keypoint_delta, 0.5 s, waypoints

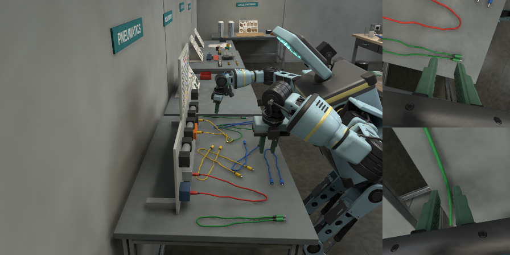R 152 710 1866, -10 99 5, -25 3 -97, 20. L 242 481 902, 0 97 25, 100 1 -1, 26. Base. Camera 761, -1 40 91, 100 2 0

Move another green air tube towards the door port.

R496538504500501495497499496 L500500500
